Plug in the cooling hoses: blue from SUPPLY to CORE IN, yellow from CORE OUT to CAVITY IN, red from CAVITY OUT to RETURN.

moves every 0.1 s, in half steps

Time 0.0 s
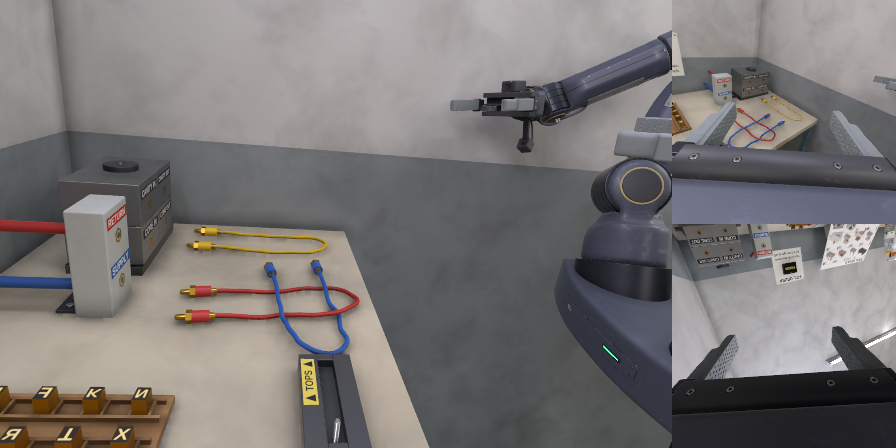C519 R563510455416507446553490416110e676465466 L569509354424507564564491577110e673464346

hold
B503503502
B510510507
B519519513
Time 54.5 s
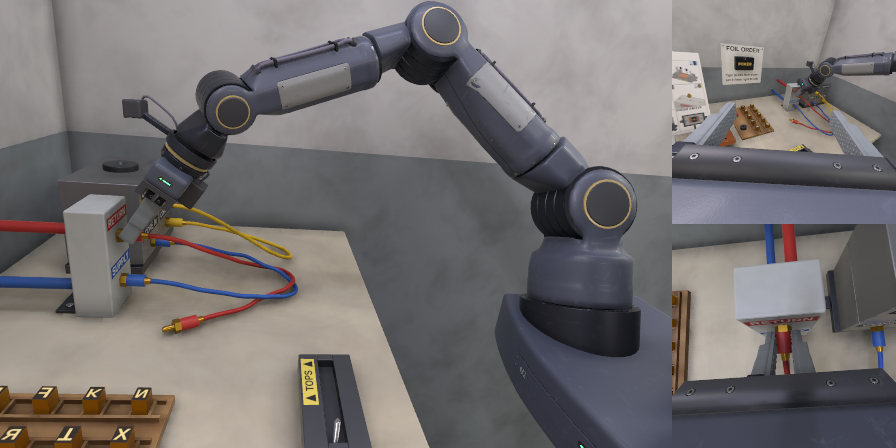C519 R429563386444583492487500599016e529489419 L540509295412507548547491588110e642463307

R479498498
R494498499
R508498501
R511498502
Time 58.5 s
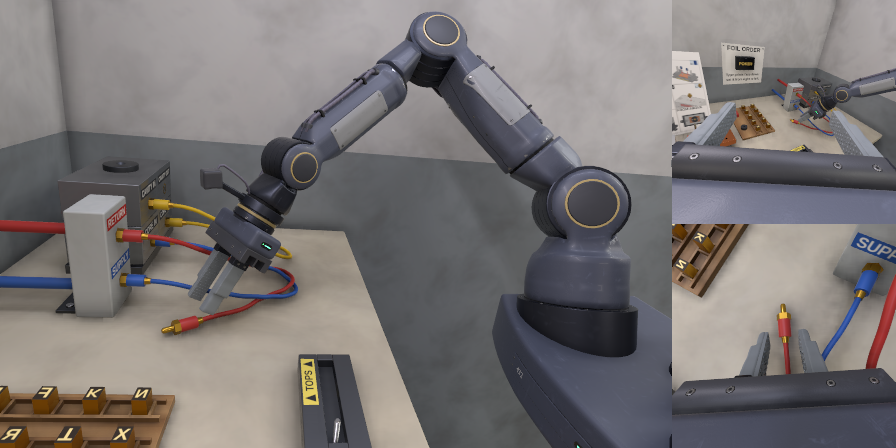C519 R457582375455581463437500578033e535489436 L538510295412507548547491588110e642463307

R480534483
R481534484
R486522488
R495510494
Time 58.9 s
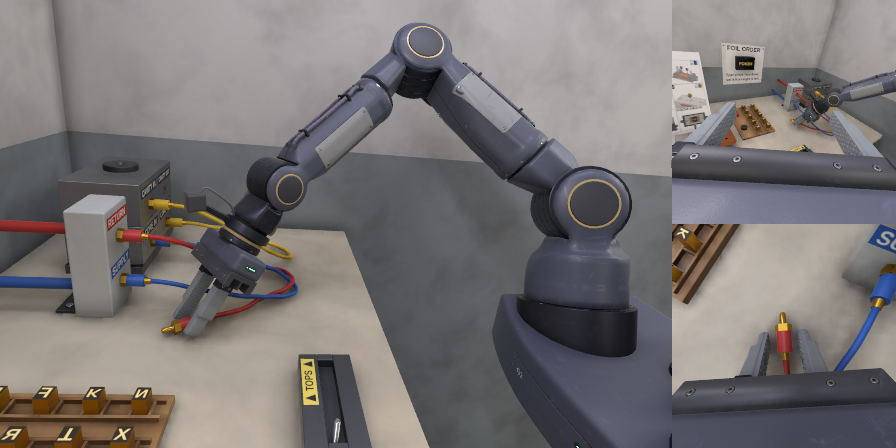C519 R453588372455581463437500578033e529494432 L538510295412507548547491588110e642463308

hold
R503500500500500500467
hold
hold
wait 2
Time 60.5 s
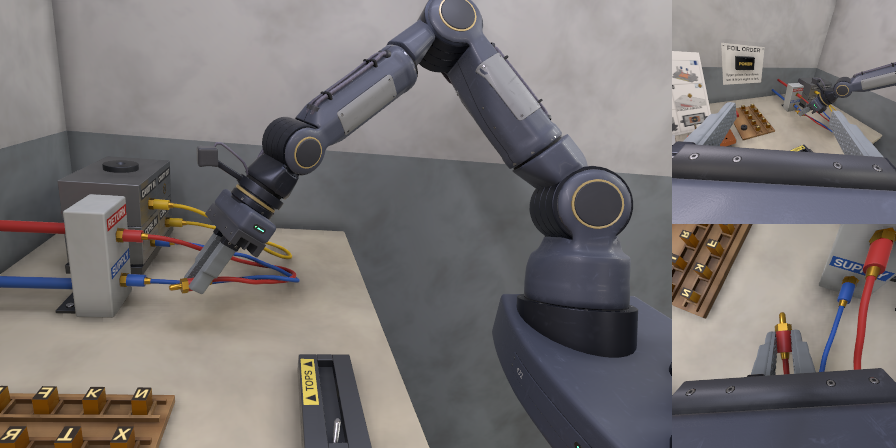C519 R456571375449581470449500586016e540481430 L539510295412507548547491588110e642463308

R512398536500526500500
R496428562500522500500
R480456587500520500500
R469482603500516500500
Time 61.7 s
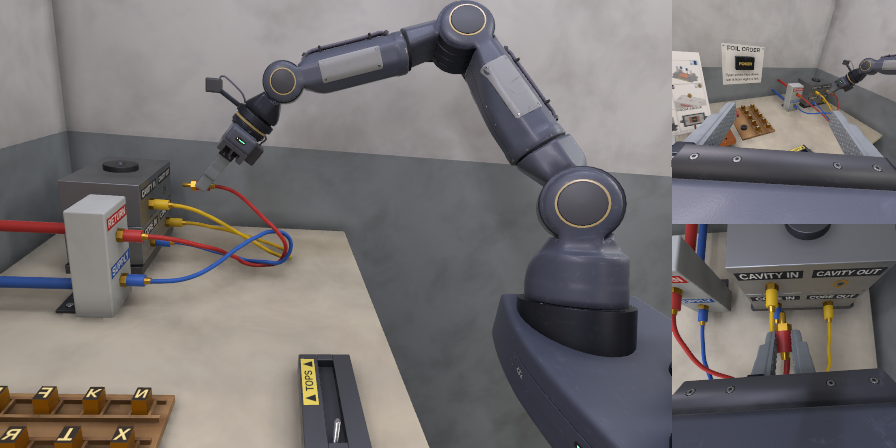C519 R439555433442580489482500598016e548484446 L539510295412507548547491588110e642463307

R461520596501510502500
R464534566
R472542543501504502500
R486528518
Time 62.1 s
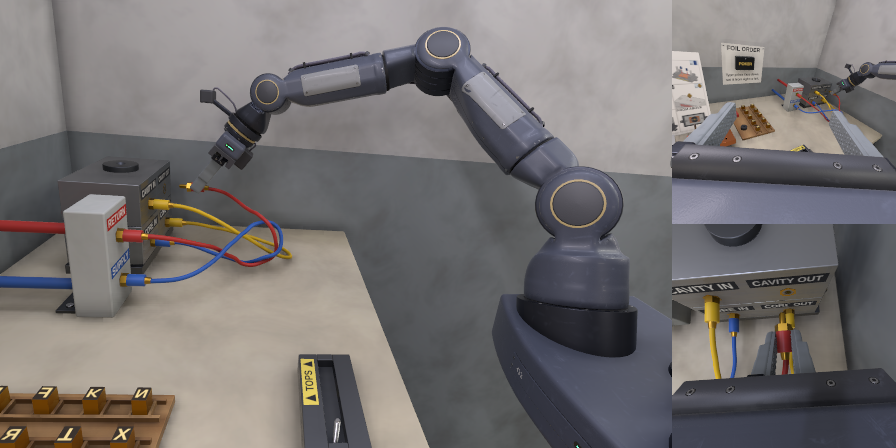C519 R432562448441580492486500599016e542493450 L538510295412507548547491588110e642463308

R496508505
hold
hold
hold
hold
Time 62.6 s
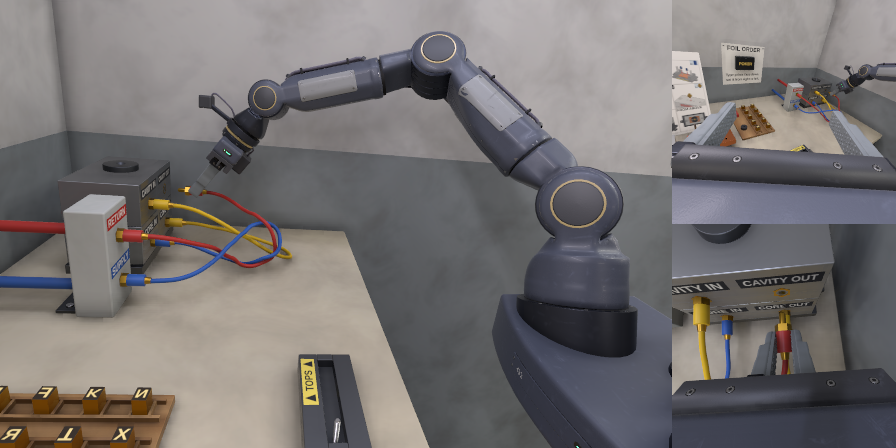C519 R431564449440580492487500599016e541494451 L538510295412507548547491588110e642463308

hold
hold
R502496499
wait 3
R486496498500498500500
R469496498
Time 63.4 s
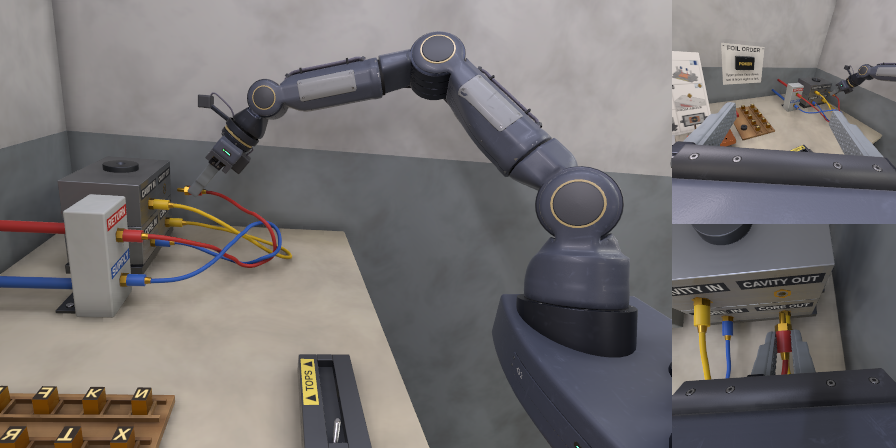C519 R430563449441580492487500599016e540495450 L539510295412507548547491588110e642463308

R463496497
R469496495
R474496495
R474496495
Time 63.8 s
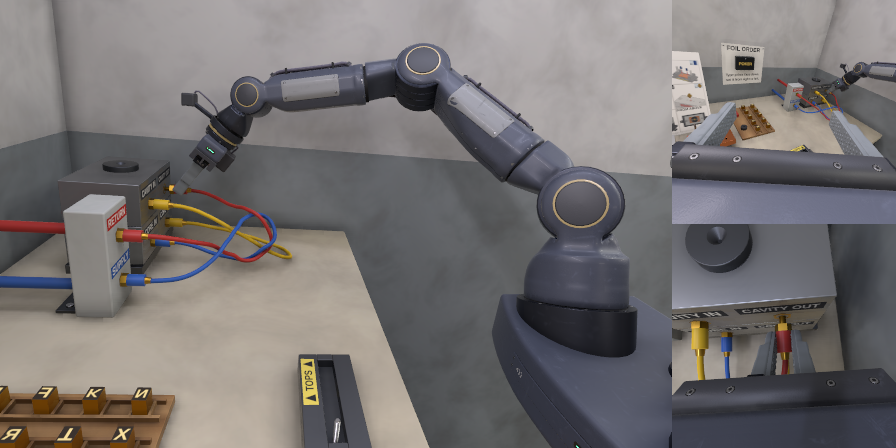C519 R424563448441581492486500599016e534500448 L539509295412507548547491588110e642463308

R468496494
R465496493
R466496495
hold
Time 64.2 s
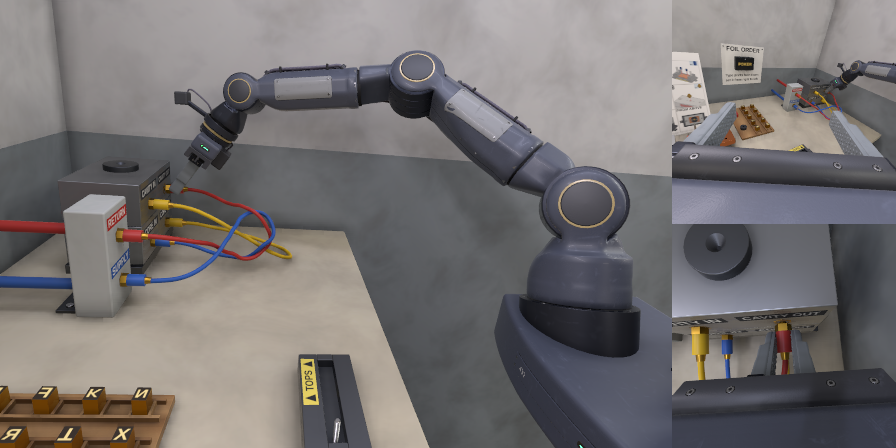C519 R422563448444582492486500599016e531503446 L540509295412507548547491588110e642463307

R469498495
hold
hold
R470498493
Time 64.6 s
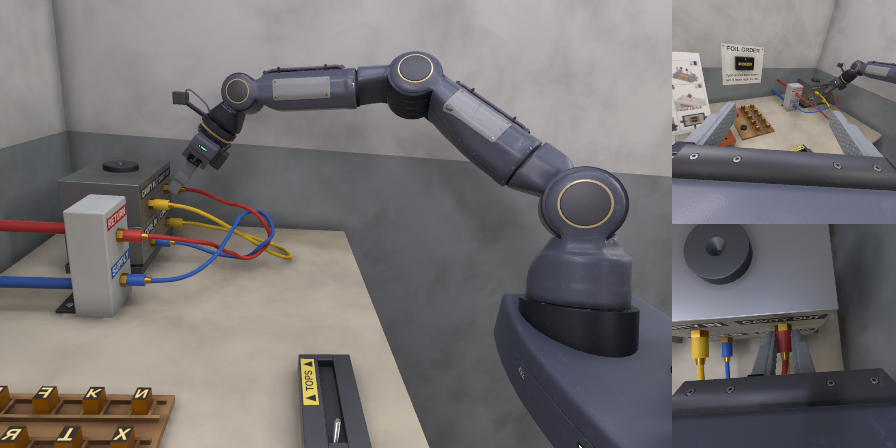C519 R421563448443582492486500599016e531504446 L539509295412507548547491588110e642463308

R465498493
hold
hold
R476498495
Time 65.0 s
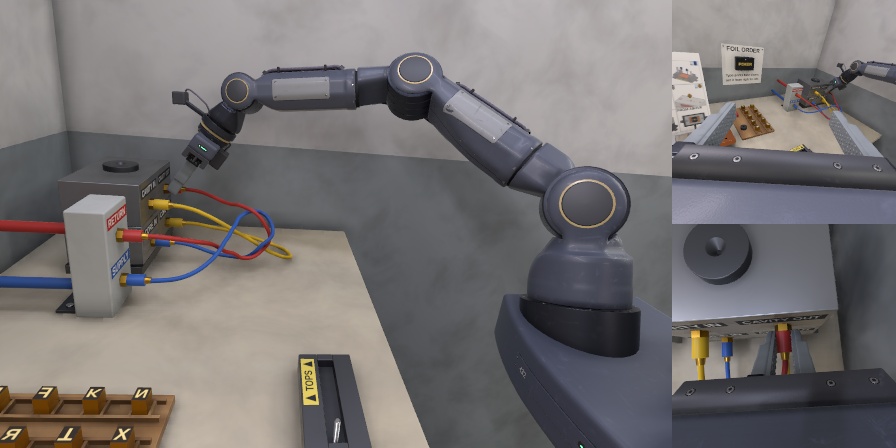C519 R421563448444582492486500599016e530504446 L540509295412507548547491588110e642463307

R488498497
R499496498
R509496498
R510496497
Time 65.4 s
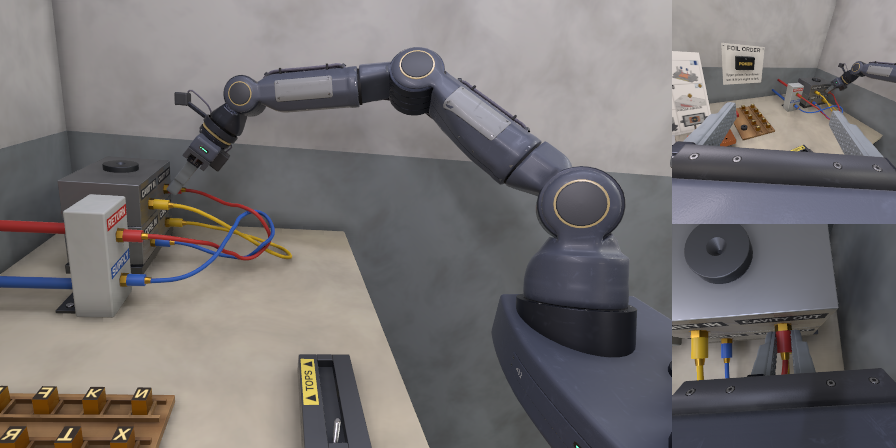C519 R421563448441580492486500599016e533501447 L538510295412507548547491588110e642463308

hold
hold
R504496499501500502500 B500500500
hold
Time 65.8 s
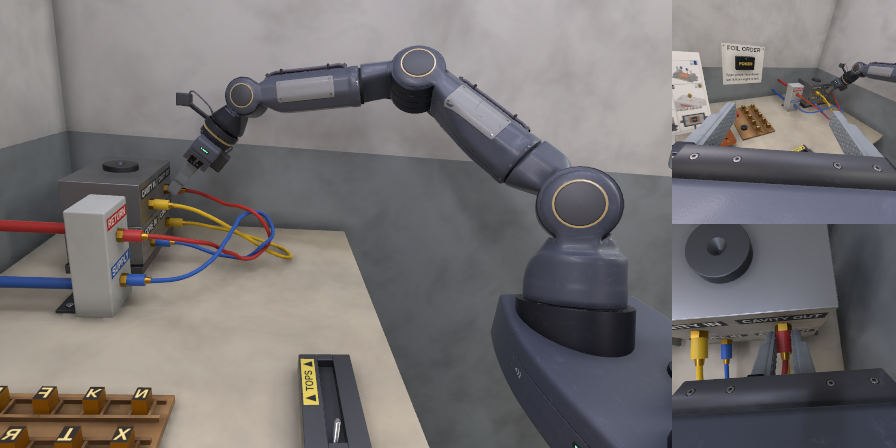C519 R421563448440580492487500599016e533501447 L538510295412507548547491588110e642463308

hold
hold
R502496499
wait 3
R503496500500500500520
hold
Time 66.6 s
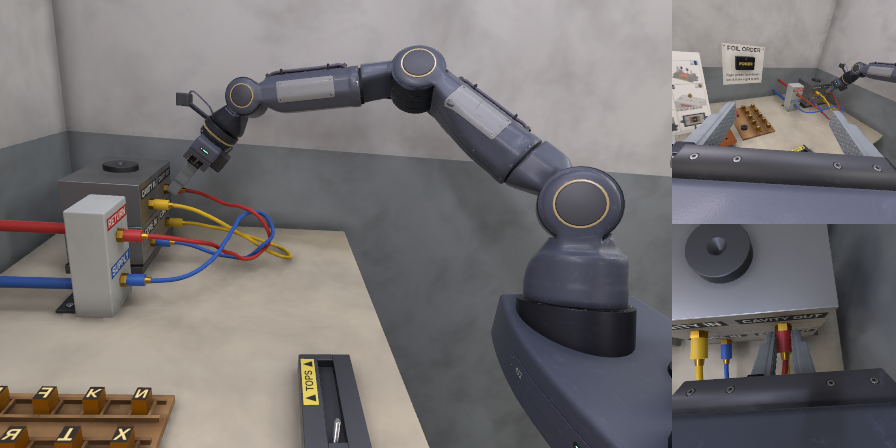C519 R421563448440580493487499599016e533501447 L538510295412507548547491588110e642463308

hold
R503498498
hold
R516484501499498498500
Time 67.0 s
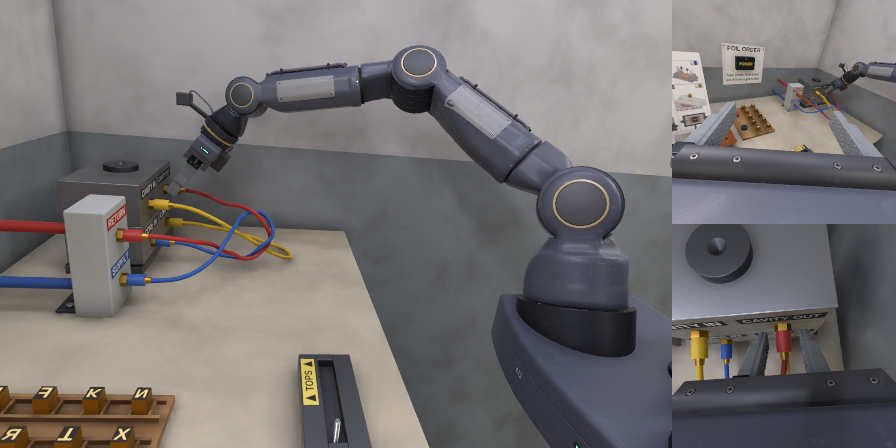C519 R421563448440580493487499599036e533501447 L538510295412507548547491588110e642463308

R536462505499498498509
R556442508
R568438507500500500514
R573440508
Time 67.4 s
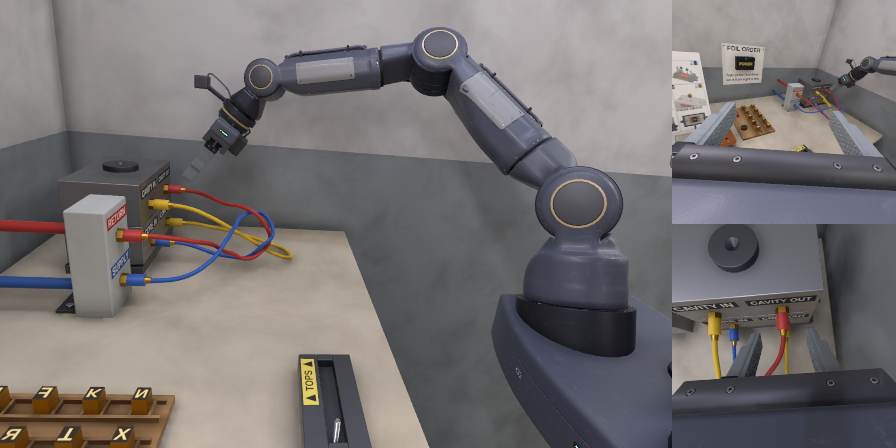C519 R431553449441580492486500599059e543491449 L538510295412507548547491588110e642463308

R576446511500500500514
R578448512
R579452509499500498507
R569456509
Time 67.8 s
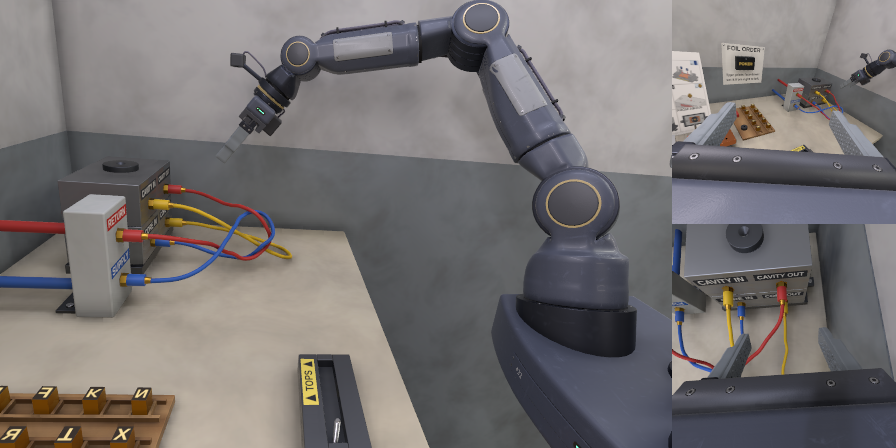C519 R447543452441580492486500599080e558479449 L538510295412507548547491588110e642463308

R555466507
R535478504
hold
hold
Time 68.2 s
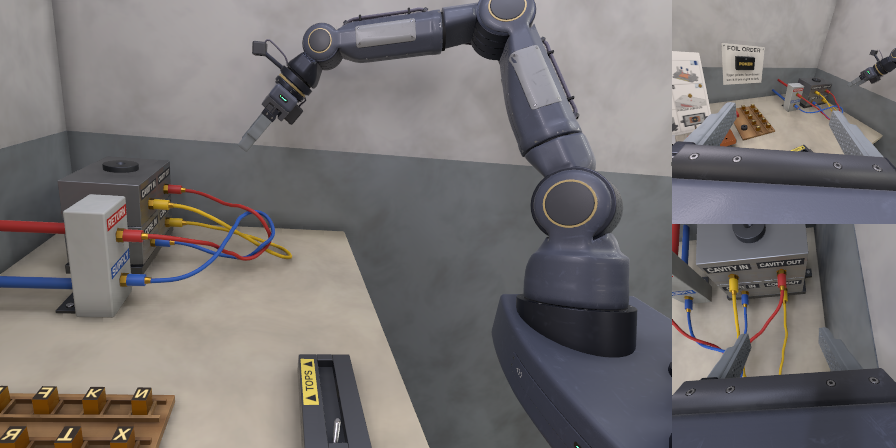C519 R455538453441580492486500599080e565475448 L538510295412507548547491588110e642463308

R502498499
hold
hold
hold
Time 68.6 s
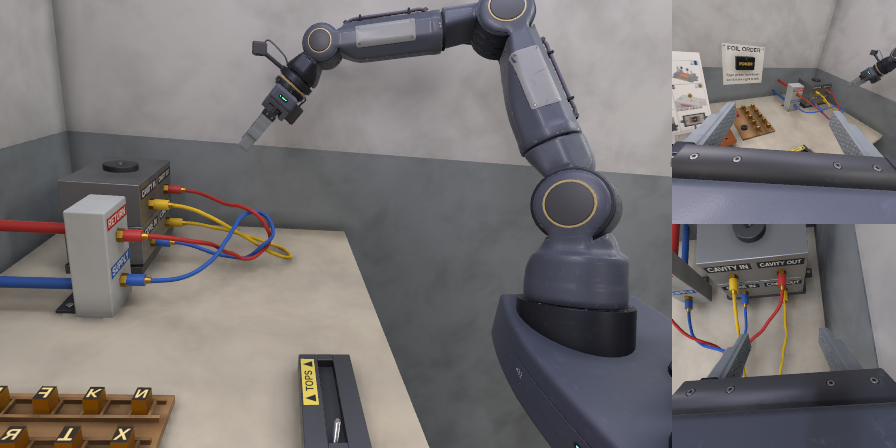C519 R455538453441580491486500599080e565475448 L538510295412507548547491588110e642463308

hold
hold
hold
hold
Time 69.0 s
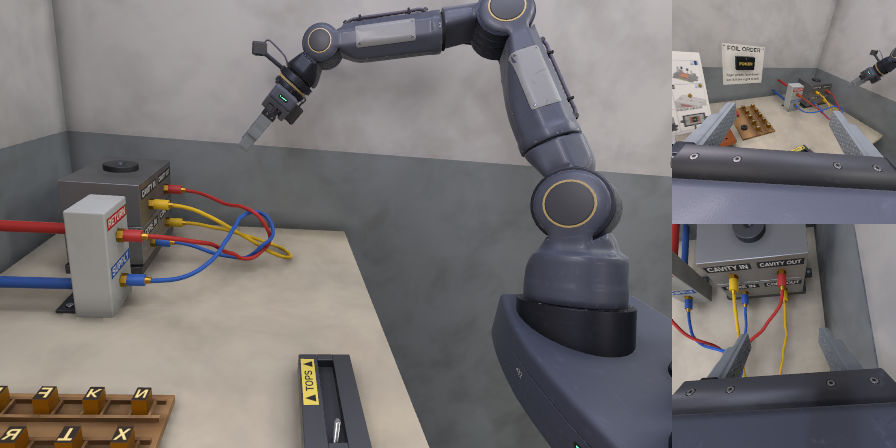C519 R455538453441580492486500599080e565475448 L538510295412507548547491588110e642463308

hold
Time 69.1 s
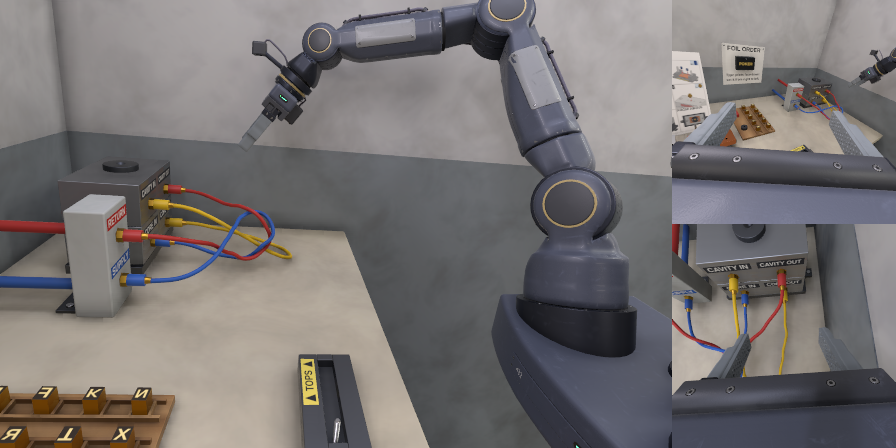C519 R455538453441580492486500599080e565475448 L538510295412507548547491588110e642463308

hold
hold
R502498499
done
